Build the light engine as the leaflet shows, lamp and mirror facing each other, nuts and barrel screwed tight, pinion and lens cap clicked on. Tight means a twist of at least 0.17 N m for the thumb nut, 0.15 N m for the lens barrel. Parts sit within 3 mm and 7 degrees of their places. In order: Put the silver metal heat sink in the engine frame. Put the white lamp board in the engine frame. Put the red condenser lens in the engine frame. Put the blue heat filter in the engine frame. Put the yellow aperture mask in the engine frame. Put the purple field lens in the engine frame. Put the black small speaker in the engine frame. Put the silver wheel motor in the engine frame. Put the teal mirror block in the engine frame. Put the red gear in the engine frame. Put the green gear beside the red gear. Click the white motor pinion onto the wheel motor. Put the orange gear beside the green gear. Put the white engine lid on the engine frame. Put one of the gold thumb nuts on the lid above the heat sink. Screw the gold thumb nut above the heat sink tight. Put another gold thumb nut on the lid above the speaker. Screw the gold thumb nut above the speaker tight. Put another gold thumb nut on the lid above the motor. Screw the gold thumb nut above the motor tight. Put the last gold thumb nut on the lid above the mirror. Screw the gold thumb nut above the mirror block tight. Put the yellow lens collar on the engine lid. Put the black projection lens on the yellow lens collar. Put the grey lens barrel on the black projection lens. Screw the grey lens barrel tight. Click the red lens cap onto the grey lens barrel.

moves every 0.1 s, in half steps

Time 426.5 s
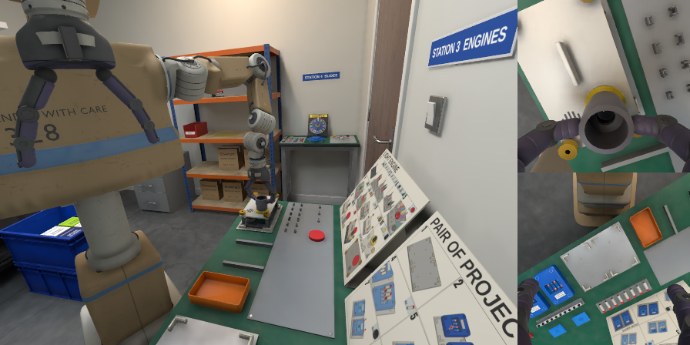C520 R448515329500600500576500565126t500426646i500574647e399444306 L500604451502600502575500434041t500531630i500474630e501487481

L497496503503612503500
L497496503503612503500e500500500
L497498503503612503500
L497498503502610501500
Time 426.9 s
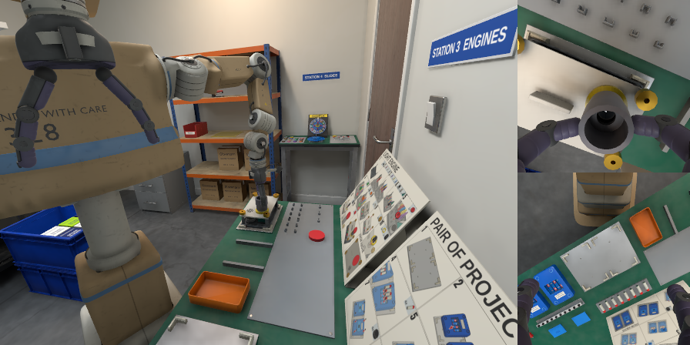C520 R448515329500600500576500565126t500426646i500574647e399444306 L501604451502600502505502400041t500531630i500474630e501486480

L497496503502612501500
L499496502503612503500e500500500
L499496502504604501500
L499496502502568501500
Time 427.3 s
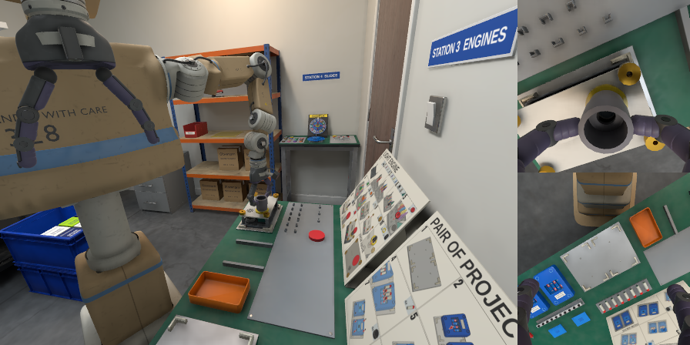C520 R448515329500600500576500565126t500426646i500574647e399445306 L501604451502600503435503424041t500531630i500473631e502486480

L497496503500524500500
hold
hold
L496498499t500495498i500507497
L496498499500490500500t500498499i500503499
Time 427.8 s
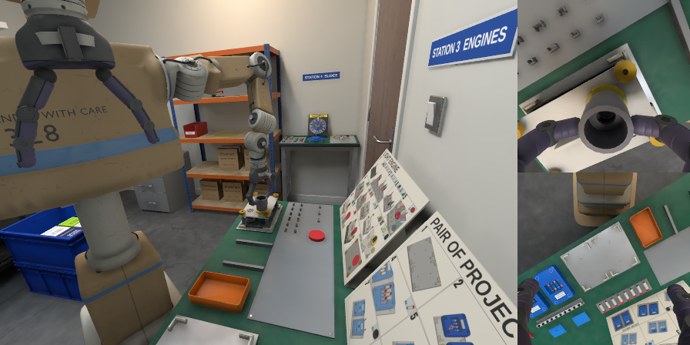C520 R448515329500600500576500565126t500426646i500574647e399444306 L501604451502600502431503427041t500531630i500473631e502486480

L496496499498456499500t500501500i500499500
L496496499497418497500t500504500i500497500
L496496499497398497500t500506503i500496500
L497498500498394499500t500504504i500494503e497506503
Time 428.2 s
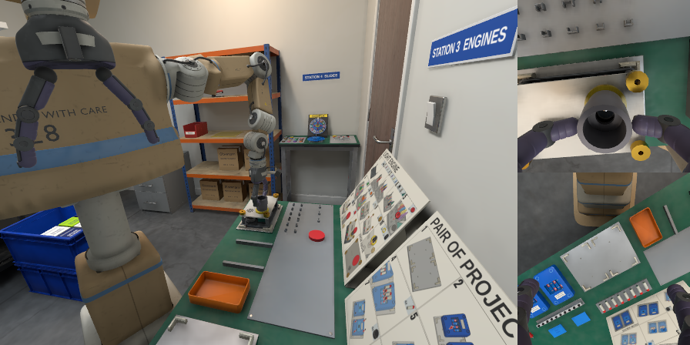C520 R448515329500600500576500565126t500426646i500574647e399444306 L501604451502600502474503404048t500534630i500470631e502486480

L497498500500392497500t500501502i500496502
L497498500498390496500t500498500
L496498499497390497500
L496498499497390497500
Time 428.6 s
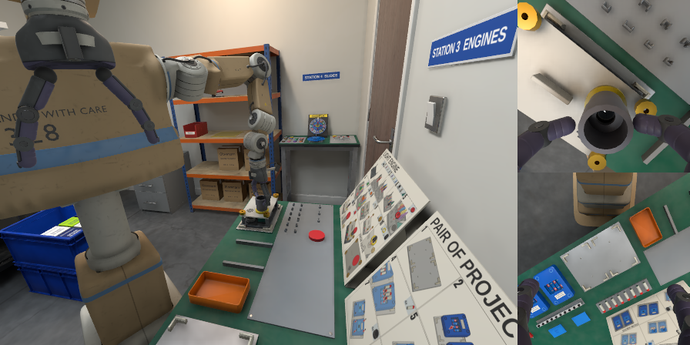C520 R448516329500600500576500565126t500426646i500574647e399444306 L500604451502600502550501413052t500535632i500466633e502486480

L497496497497392497500e497502503
L497496500498390496500
L498498499498392496500
L496498499497394497500e495506503
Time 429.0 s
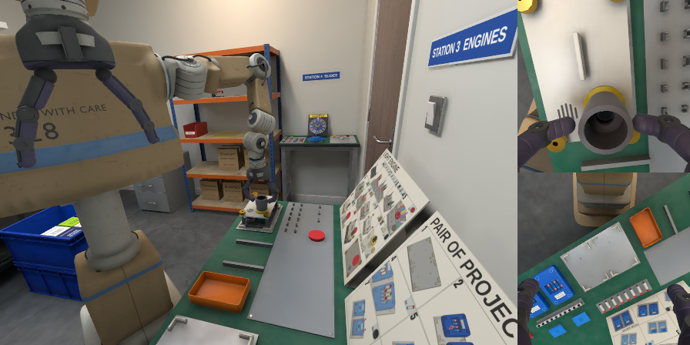C520 R448516329500600500576500565126t500426646i500574647e399444306 L500604451502600502596498473052t500534632i500466633e501487480

L498498499497392497500
L498496499497392497500
L497496500497392497500
L497498500497392497500
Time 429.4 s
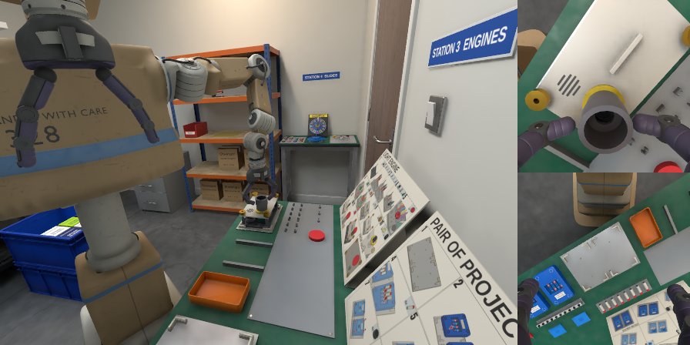C520 R448515329500600500576500565126t500426646i500574647e398445306 L500604450503600502587497549052t500534632i500466633e501487481

L498498499497392497500e497506503
L498498499497390497500
L498498499497390497500
L497498500497392497500
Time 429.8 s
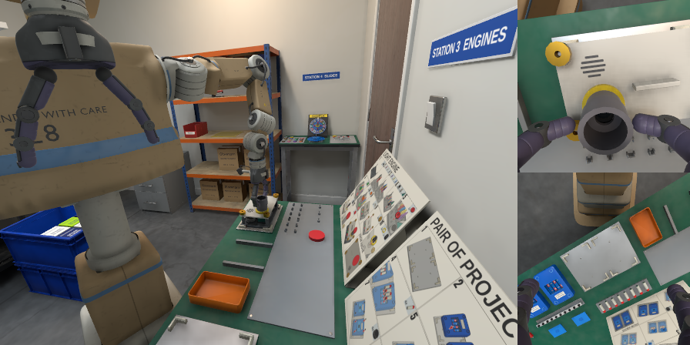C520 R448515329500600500576500565126t500426646i500574647e399444306 L501604450503600502536497593052t500534632i500466633e500488481

L498496499497392497500e497506503
L498496499497394497500
L499498502497392497500
L499498502497390497500
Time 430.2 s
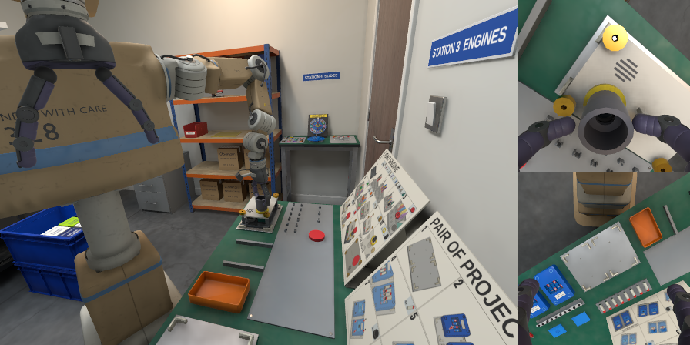C520 R448516329500600500576500565126t500426646i500574647e399444306 L501604450503600503452499587052t500534632i500466633e500488481

L499498502497392497500e493502505
L497496500497392497500
L497496500497392497500
L499496502497392497500
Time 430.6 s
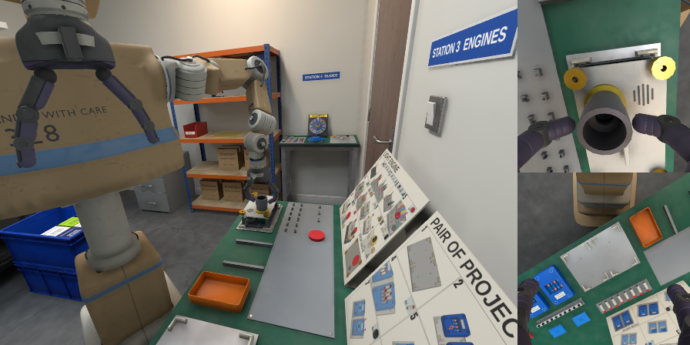C520 R448515329500600500576500565126t500426646i500574647e399444306 L501604450502600503404501528052t500534632i500466633e499489482

L499498502497392497500e497506503
L497498503497398497500
L497498500498436499500
hold
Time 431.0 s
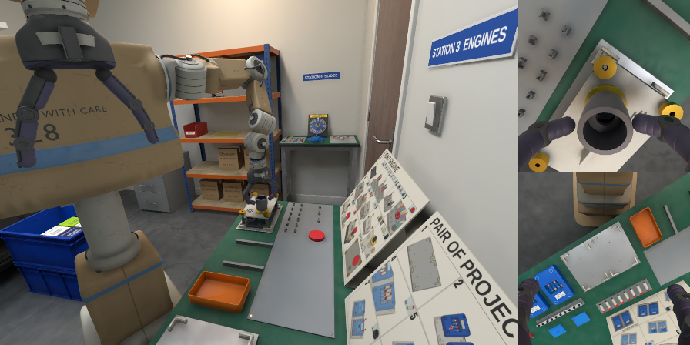C520 R448516329500600500576500565126t500426646i500574647e399444306 L501604451502600502407503463052t500534632i500466633e498489483

hold
hold
Lt500495498i500505498
L497496503501502498500
L497496503501504498500i500505498
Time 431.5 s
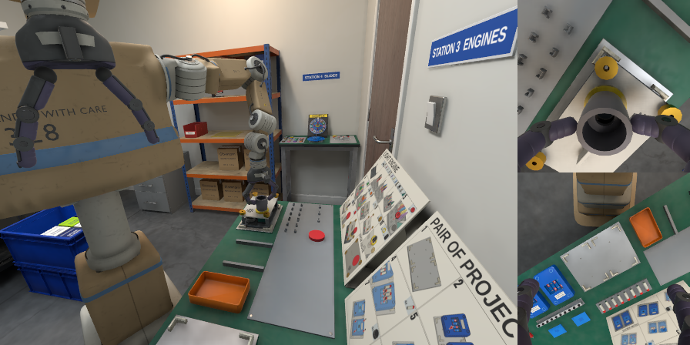C520 R448516329500600500576500565126t500426646i500574647e399444306 L501604451502600503408503462045t500531631i500469632e499489482

L499498502500510500500t500502501i500503499
L497498500500542500500i500506500
L498496499502580501500t500499500i500504498
L497496497503600503500t500495499i500508497e500498500
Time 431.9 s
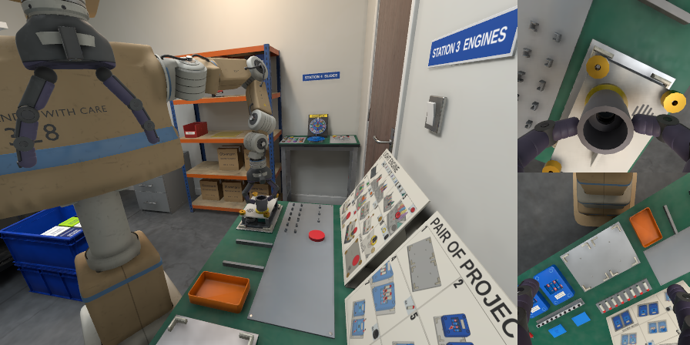C520 R448515329500600500576500565126t500426646i500574647e399444306 L501604451503600503400503491044t500533632i500472631e499489482

L496498499503606503500t500493498i500510495
L496498499503608503500i500509496
L496496499503608503500t500494496i500510496
L496496499502610504500i500510497
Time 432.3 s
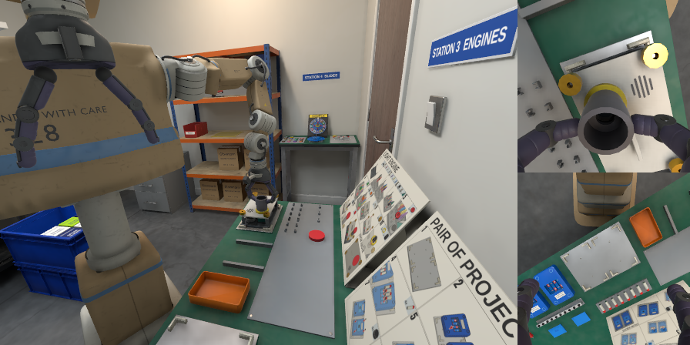C520 R448515329500600500576500565126t500426646i500574647e399444306 L501604450502600503422500563040t500531631i500473630e500488482

L494496500500608503500e500500500
L494496500502608501500
L494496500503610503500
L496496502503608503500e500502500
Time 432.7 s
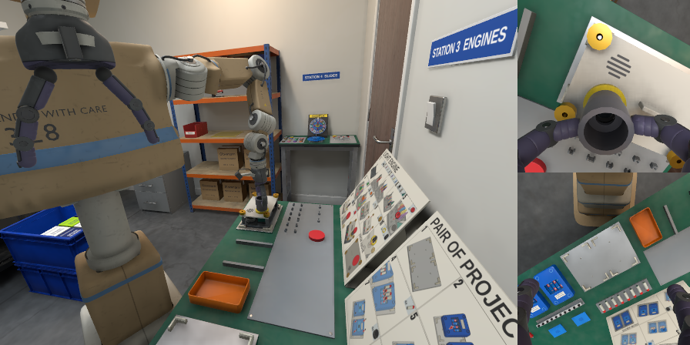C520 R448515329500600500576500565126t500426646i500574647e399444306 L501604450502600502489499599040t500531631i500474630e500488481

L496496502503608503500
L496496502503608500500
L496496502503608500500
L496496502503608503500
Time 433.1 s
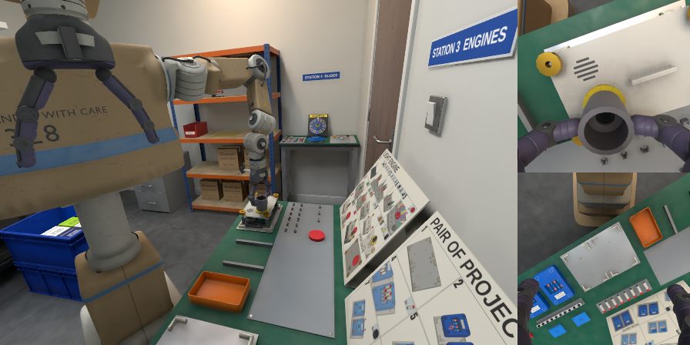C520 R448515329500600500576500565126t500426646i500574647e399444306 L500605450502600501562498579040t500531630i500474630e501488481

L497496503503610503500
L497496503504610501500e499504502
L497496503503606500500
L497496503502606501500
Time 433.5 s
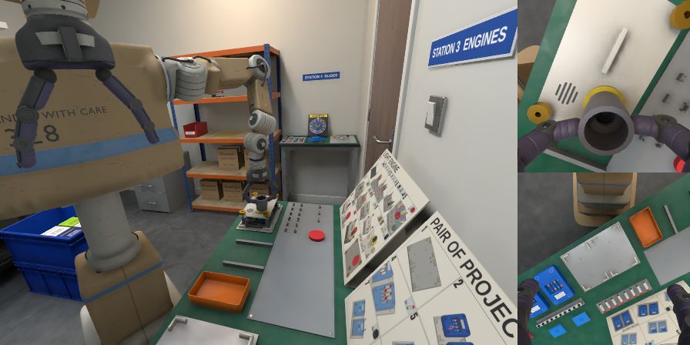C520 R448516329500600500576500565126t500426646i500574647e399445306 L500605450501600502599498512040t500531630i500474630e501488481

L499496502502608501500
L499498502502610501500
L499496502503608500500
L499496502503608500500
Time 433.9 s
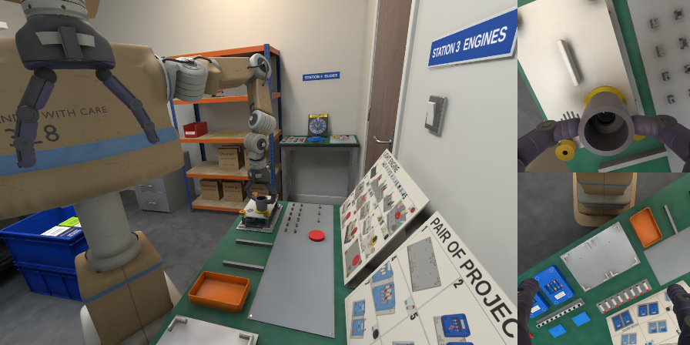C520 R448515329500600500576500565126t500426646i500574647e399445306 L500605451501600502578500438040t500531630i500474630e502487480

L500496500502608501500e500502500
L500496500503610503500
L500496500503606503500
L497496500502606501500
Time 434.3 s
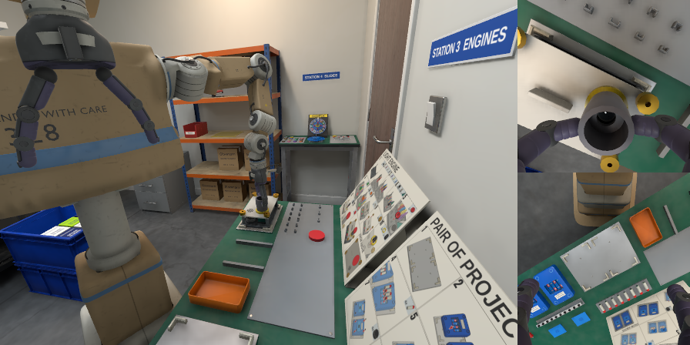C520 R448516329500600500576500565126t500426646i500574647e399444306 L501605451502600503512503401040t500531630i500474630e503487479

L497496500502610501500e500498500
L498496499503610503500
L498496499503602503500
L497496500502564501500
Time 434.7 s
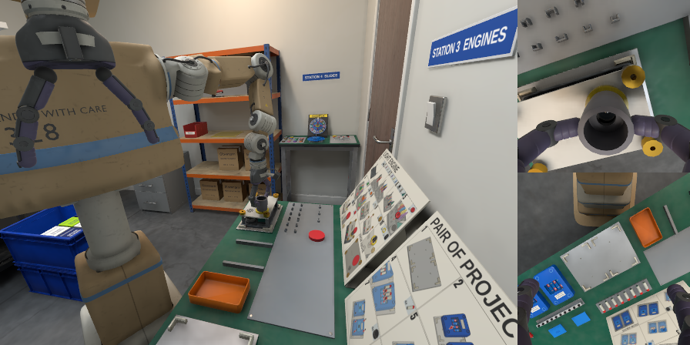C520 R448516329500600500576500565126t500426646i500574647e399444306 L501605451502600503440504420040t500531630i500474630e503487479

L497496500500526500500
hold
hold
hold
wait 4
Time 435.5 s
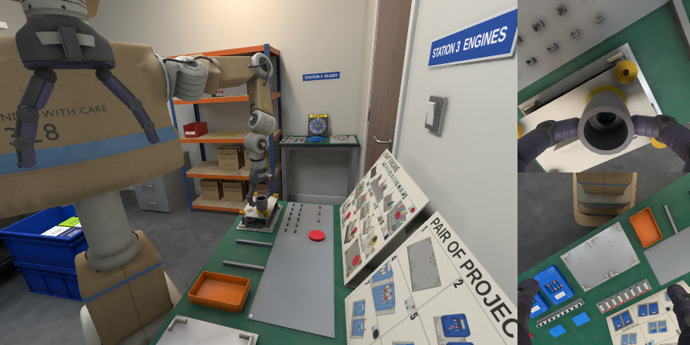C520 R448515329500600500576500565126t500426646i500574647e399444306 L501605451502600503431504427040t500531630i500474630e503486479

L497496500500498500500t500497499i500505498
L497496500500490500500t500499500i500501500
L496496502498456499500t500502500i500498500e491504508
L496496502497420497500t500504501i500496500
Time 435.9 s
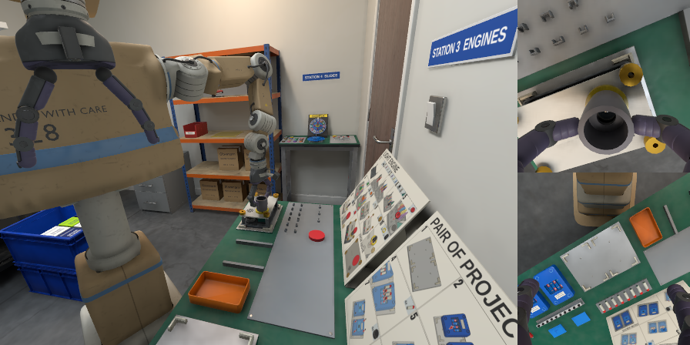C520 R448516329500600500576500565126t500426646i500574647e399444306 L501605451502600503448503415044t500532630i500472631e502487479

L496496502497398497500t500505503i500493503
L497496500498392499500t500503503
L497496500498392499500t500500501i500496502
L496498499498394496500i500499500
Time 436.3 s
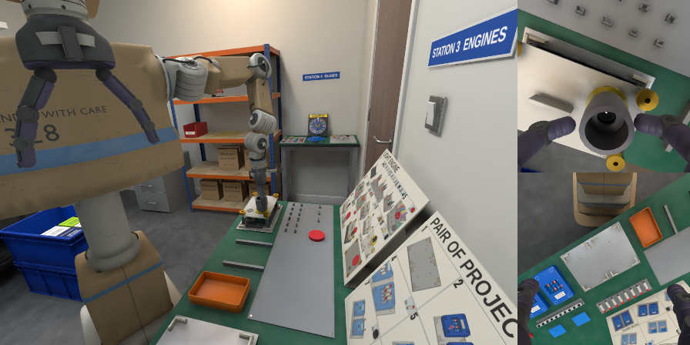C520 R448516329500600500576500565126t500426646i500574647e399444306 L501604451502600503522502403053t500536633i500466633e502487480

L496498499498390496500
L496498499497392497500t500499500e497502503
L497496500497390497500
L497496500498392499500
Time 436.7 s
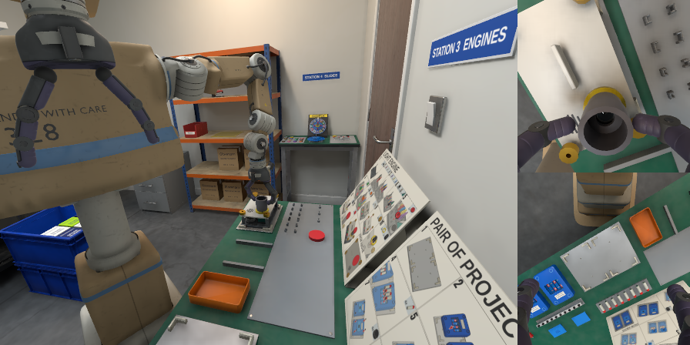C520 R448515329500600500576500565126t500426646i500574647e399444306 L500604451502600502585500447052t500534632i500466633e502487480

L496498499498394499500e499504502
L497498497497392497500
L498496499498390496500
L497496500498390499500e499502502
